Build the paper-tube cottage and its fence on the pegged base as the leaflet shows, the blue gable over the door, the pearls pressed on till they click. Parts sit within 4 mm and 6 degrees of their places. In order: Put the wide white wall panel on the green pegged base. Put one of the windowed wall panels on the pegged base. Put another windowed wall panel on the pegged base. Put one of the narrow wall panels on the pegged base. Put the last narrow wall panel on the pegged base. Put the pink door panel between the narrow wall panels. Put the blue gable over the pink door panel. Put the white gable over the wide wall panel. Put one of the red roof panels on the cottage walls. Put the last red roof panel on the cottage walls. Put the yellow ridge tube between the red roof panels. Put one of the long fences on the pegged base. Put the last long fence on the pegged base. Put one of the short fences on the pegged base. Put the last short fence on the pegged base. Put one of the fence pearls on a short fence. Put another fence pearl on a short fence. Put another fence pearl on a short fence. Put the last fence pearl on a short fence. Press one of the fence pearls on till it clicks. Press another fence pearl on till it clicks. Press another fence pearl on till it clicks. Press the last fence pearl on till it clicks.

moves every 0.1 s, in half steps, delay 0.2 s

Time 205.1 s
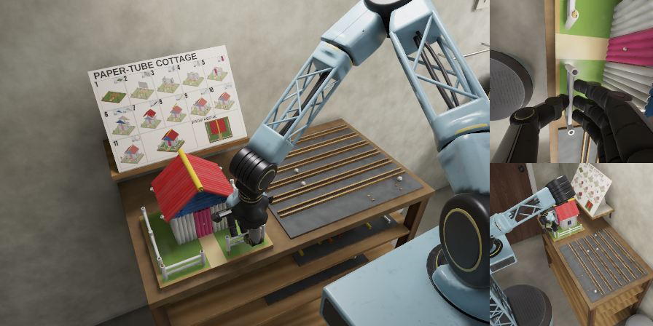C538 R491696420492597521462478590003t500485676i530511678m500512678r470512678e574553448

R500512500
R500512500
R500512500
R500512500
R500510500
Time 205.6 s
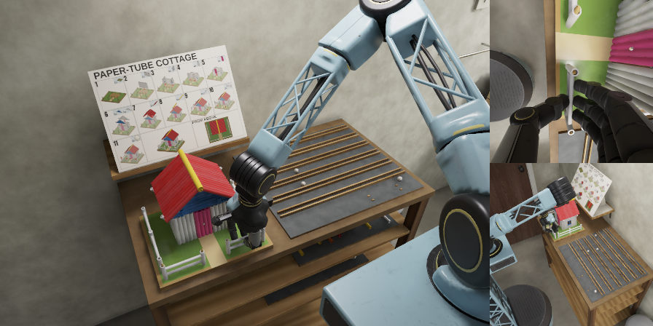C538 R491699420492597521462478590003t500485676i530511678m500512678r470512678e573556449

R500506500
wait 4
Rt500510496i500495498r500496499
Rt500504499i500498500m500498500r500498500
Rt500499500i500501500m500501500r500501500
hold
Rt500499500i500501500m500501500
Rt500499500i500501500m500501500r500501500
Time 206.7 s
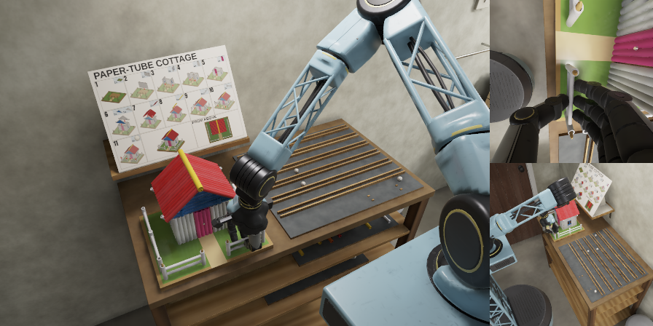C538 R491701420492597521462478590005t500484676i530512679m500513678r470513678e573557449

Rt500497500i500503500m500503500r500503500
Rt500493500i500508500m500506500r500507500
Rt500491500i500510500m500509500r500509500
Rt500494500
hold
Rr500502500
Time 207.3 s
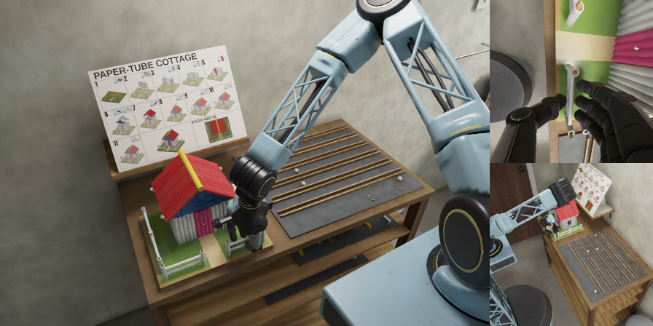C538 R491701420492597521462478590017t500478676i530519678m500518678r470519678e572558449

R502498498m500501500
R504478496e512484496
R510454492500496500500e521464485
R520450499500488498500e533452481
R530460511498480496500e545454480
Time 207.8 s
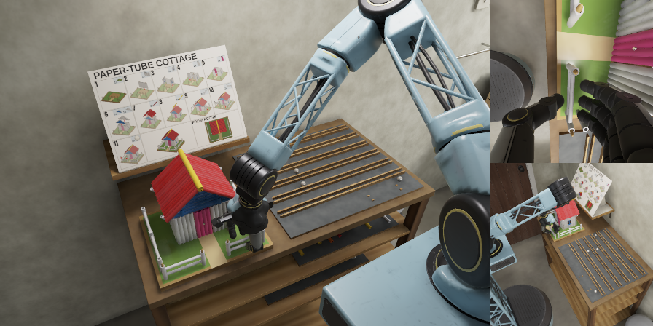C538 R492698419491597521461478589025t500475676i530523678m500523678r470523678e573557449

R539470523498470494500e557458484
R543472530498464494500
R543476536498462496500
R541484541498462494500
R538492549498462494500e558486490
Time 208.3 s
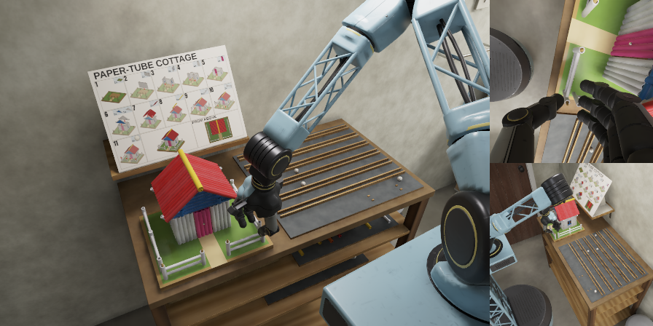C538 R501689423491598517441481578025t500475676i530523678m500523678r470523678e585545444

R534498553498462494500e556498496
R532502559498462494500
R532506559498462494500
R530508559498460494500
R530508559498460494500e544520506
